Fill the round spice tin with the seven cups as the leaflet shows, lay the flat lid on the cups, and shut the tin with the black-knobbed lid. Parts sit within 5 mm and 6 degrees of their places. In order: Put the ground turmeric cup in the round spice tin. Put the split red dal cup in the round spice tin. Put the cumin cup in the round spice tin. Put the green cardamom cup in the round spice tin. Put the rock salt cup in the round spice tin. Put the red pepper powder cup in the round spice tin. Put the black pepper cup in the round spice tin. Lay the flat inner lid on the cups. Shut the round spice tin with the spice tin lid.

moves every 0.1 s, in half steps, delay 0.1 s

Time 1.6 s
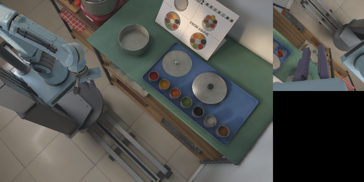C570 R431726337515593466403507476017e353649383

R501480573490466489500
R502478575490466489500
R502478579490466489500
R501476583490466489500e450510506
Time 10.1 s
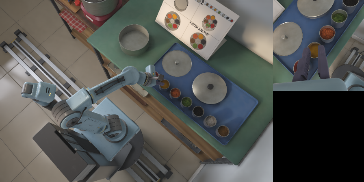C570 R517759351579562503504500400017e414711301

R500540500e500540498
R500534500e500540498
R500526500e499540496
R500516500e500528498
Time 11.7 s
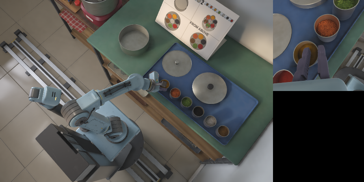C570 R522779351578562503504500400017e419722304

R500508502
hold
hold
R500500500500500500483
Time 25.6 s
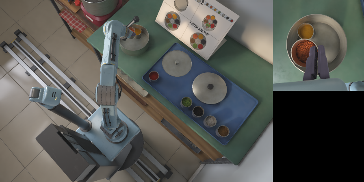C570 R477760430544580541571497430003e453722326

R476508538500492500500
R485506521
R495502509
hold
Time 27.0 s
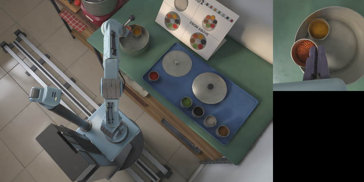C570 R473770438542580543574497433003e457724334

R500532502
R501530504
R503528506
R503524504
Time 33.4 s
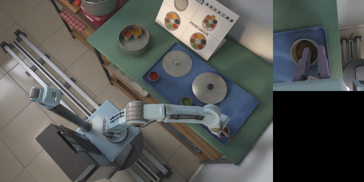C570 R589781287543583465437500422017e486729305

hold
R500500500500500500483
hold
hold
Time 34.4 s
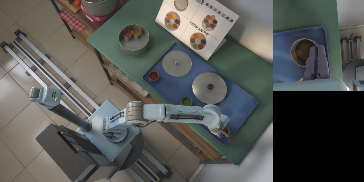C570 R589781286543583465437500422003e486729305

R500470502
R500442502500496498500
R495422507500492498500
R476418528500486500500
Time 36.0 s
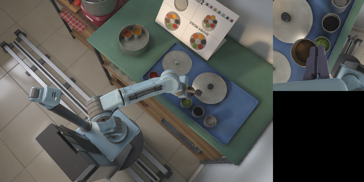C570 R548760335556583491486499401003e444719308

R422500587500472500500
R424500585500470500500
R422500587500470500500
R423498589500472500500e473502498
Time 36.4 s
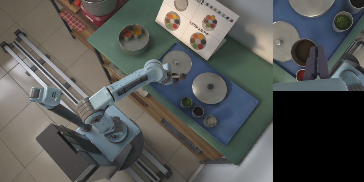C570 R531760354556583503507498400003e435720306

R424500587500472502500
R422500587500472502500
R421500587500472500500
R421500587500472500500
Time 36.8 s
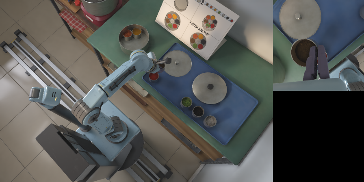C570 R514760373554583515528498404003e431720306

R422500587500472500500
R423500589500472502500
R422500587500474502500
R424500585500476500500
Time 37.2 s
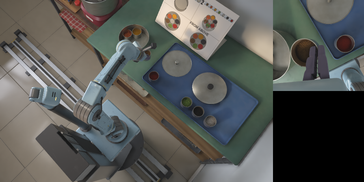C570 R497760392550583525548498412003e433720307

R422500585500476500500
R424500583500476500500
R427500578500478500500
R439504566500482500500
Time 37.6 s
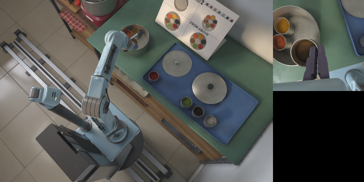C570 R480760411545583533563497422003e442720313

R453508552502488500500
R469508535502492500500
R481506521500494500500
R493504509
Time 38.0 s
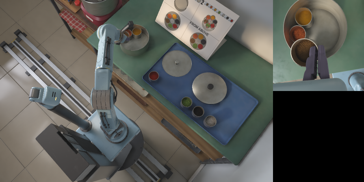C570 R470761422542583538570498429003e449721321

R498500502
hold
hold
R502510500
R504522499
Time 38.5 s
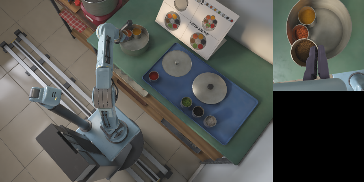C570 R469761423541583538571497430003e450721322

R502534498
R500540498
R500538500
R500536500500500502500
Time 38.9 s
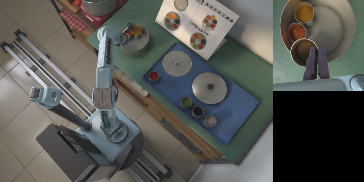C570 R469768423541583538571497430003e450721322

R500534500
R500532500
R498530502e513502508
R495528505
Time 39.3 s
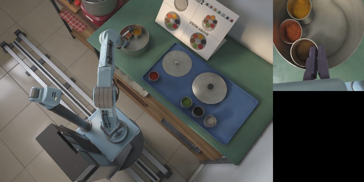C570 R469776423540583538571498430003e450721323

R497524505
R496516503
R500508500
hold
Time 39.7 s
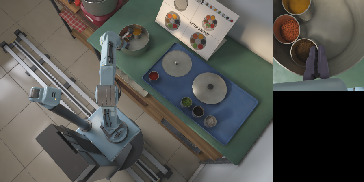C570 R468781424540583538571498430003e453721325

hold
R500502500500500500510
R500502500500500500508
hold
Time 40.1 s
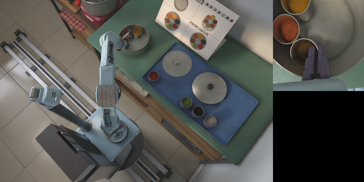C570 R468781424541583539571498430009e453721325

hold
R500498500
R502488500
R502472498
R503452495
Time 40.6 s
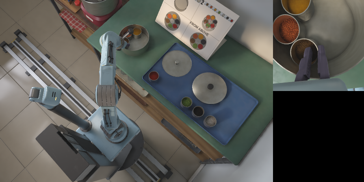C570 R469780424540583539571498430014e453721324

R509436491
R530444471500506500500
R552462447500512500503
R570480428500520500500
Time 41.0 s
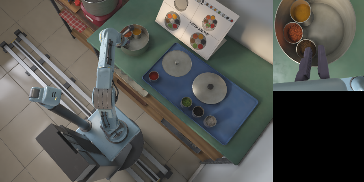C570 R472769421541583538570498429014e449720320

R578492419500526502500
R580500417500528502500
R580500417500530502500
R582500416498532502500
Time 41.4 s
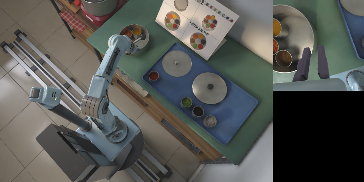C570 R488766404546583531557499418017e439719311

R582500416498532502500
R580502417500534502500
R580500417500534500500
R578500417498534500500
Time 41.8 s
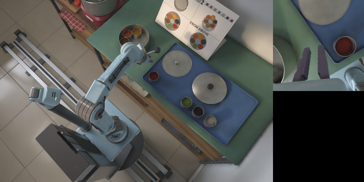C570 R505766386551584519535500406017e435719308

R580500415498536502500
R578500417500534502500
R580500417500532502500
R578500417500532500500
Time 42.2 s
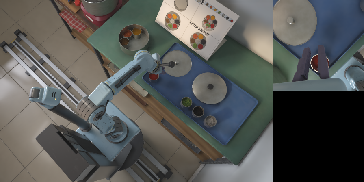C570 R522766368553585505510500401017e437719308

R578502417500532500500
R576506419500530500500
R569512426498524502500
R557516438498520502500
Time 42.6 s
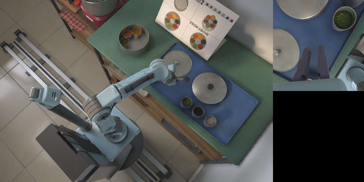C570 R539767350552585494487501401017e444719309

R545516450500516500500
R530512469500510498500
R518510483500506500500
R507504493
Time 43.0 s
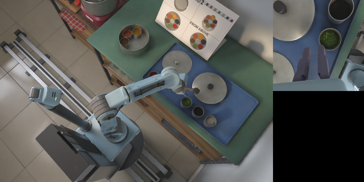C570 R549770339550586487475500403017e450720310

hold
R500500500
hold
R500502500
R502510500
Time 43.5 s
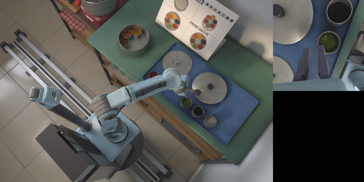C570 R550771338549586487474500403017e451720310

R506524497
R510538498
R508544499
R504536501
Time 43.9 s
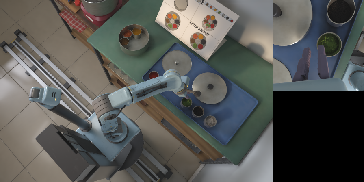C570 R551775337549586487474500403017e453720310

R502522502
R500510502
hold
hold
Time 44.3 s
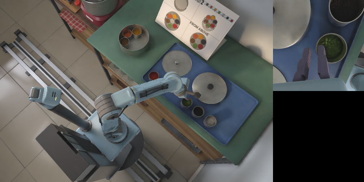C570 R552781338549586487474500403017e454720311

R500500500500500500483
hold
hold
hold
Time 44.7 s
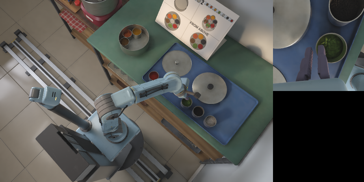C570 R552781338549586487474500403007e454720311

hold
hold
hold
hold
R500488500
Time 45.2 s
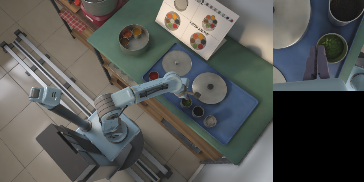C570 R552781338549586487474500403003e454720311

R500472500
R500444502
R495424507
R476420526500498500500
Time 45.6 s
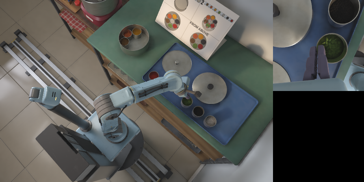C570 R552775338549586487474500403003e453720310

R455434550
R440458568500496500500
R429480580
R426494582500498500500
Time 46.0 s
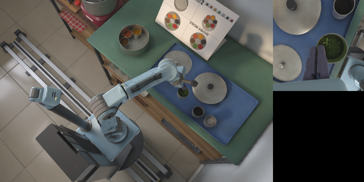C570 R543761348550586488476500403003e448719310

R424498585500498500500
R424500585500496500500
R424500587500496500500
R424500585500496500500
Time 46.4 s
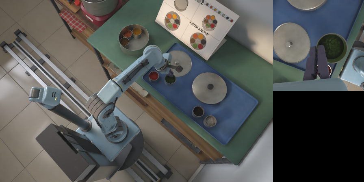C570 R527760366550586489478501403003e446719312

R424500585
R424500585500496500500
R424500585
R426500582500496500500e540508538
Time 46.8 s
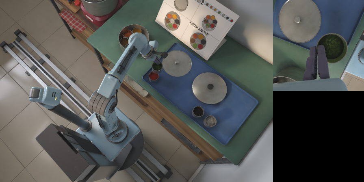C570 R511760384551586490480501402003e449720316

R426502584
R424500585500498502500
R422502585500496500500
R426502582500496500500
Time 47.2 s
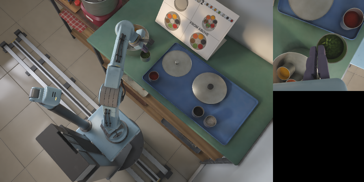C570 R494760403551586492482501402003e458722326

R433502575
R443504564500498500500
R455508550
R471508533
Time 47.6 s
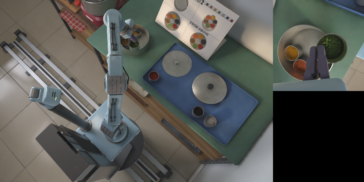C570 R480760419551586493484501401003e461727342

R483506521
R493504509
R498502502
hold
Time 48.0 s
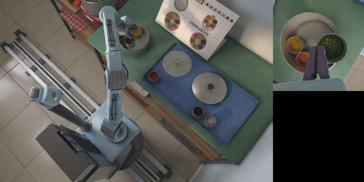C570 R475762424551586493484501401003e460730347

hold
R502510500
R502520500
R502532500
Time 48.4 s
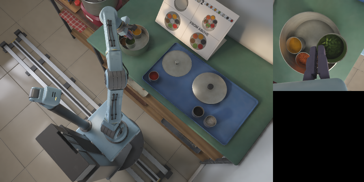C570 R475763424551586493484501401003e460730347

R500540500
R500540500
R500536500e516504500
R500534500
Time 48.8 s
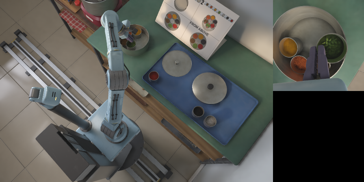C570 R476771424551586493484501401003e462730347

R500532500
R496530499
R494528499
R496522499
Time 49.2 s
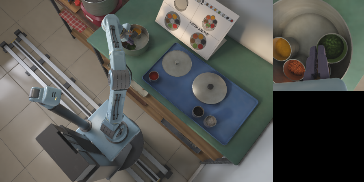C570 R475778424551586493485501401003e464731347

R498516498
R500510498
hold
R500502500
hold
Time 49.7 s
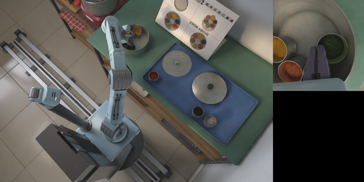C570 R475781424551586493485501401003e465731347

R500500500
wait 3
R500500500500500500510
R500500500500500500508
hold
hold
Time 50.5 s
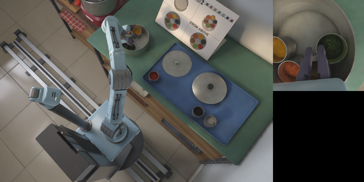C570 R475781424551586493485501401014e465731347

hold
R500492500
R500480498
R499460496
R501440496
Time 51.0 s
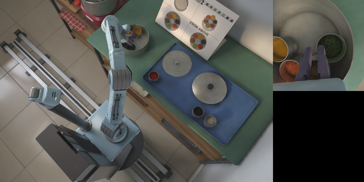C570 R475779424551586493485501401014e464730347

R519440477
R539456451500502500503
R556474431500504500500
R563490421500506500500
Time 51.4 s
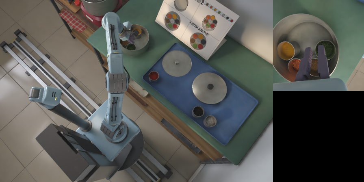C570 R479768418551586493484501401016e461727340

R568498415500508500500
R568498415500508500500
R568498417500508500500
R568500417500510500500
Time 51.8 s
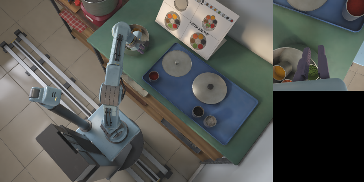C570 R493766400551586490479501402017e456722324

R568500415500510500500
R570500414500510500500
R566500417500508500500
R568500415500508500500
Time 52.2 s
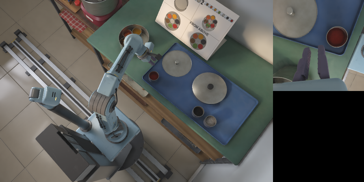C570 R508766382550586487472501404017e447720315

R567498413500510500500
R568498417498510500500
R568500417498510500500
R568500415500510500500
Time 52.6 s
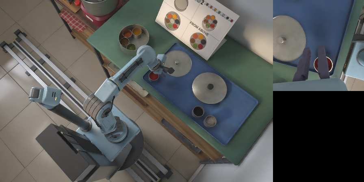C570 R522766363548586483466501406017e443719311

R568500415500510498500
R568500417500510498500
R568500417500510500500
R568498417500508500500
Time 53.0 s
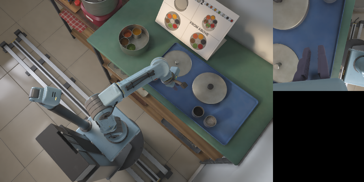C570 R537766344547586479459501409017e445719310

R568500415498508500500
R568500415498508498500
R568502417500508498500
R568500417500508500500
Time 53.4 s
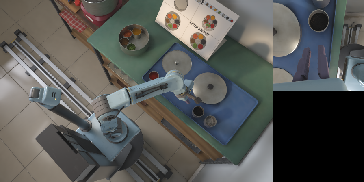C570 R552766326545586476453500412017e452720309

R566506419500508500500
R561512424500508500500e550508484
R551514435e546508483
R541516449500504498500e534508487
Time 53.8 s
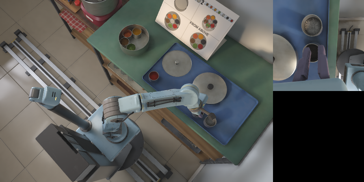C570 R566767308543586473448500415017e463721307

R527512467
R515508479500502500500
R507504491
hold
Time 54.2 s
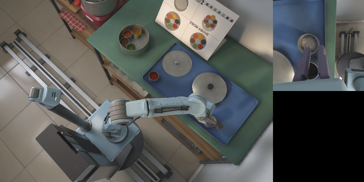C570 R572770300543586472446500416017e469723305

hold
hold
R504512499
R508524499
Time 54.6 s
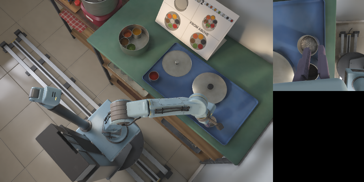C570 R573771299543586472446500416017e470723305

R512536498
R510542498
R506538501
R502524502
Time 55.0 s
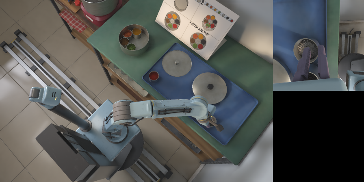C570 R575779299543586472446500416017e472724305

R502510502
R500504500
hold
R500500500500500500483
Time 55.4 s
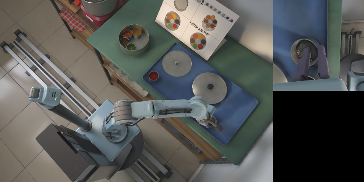C570 R575781299543586472446500416017e473724305

hold
hold
hold
hold
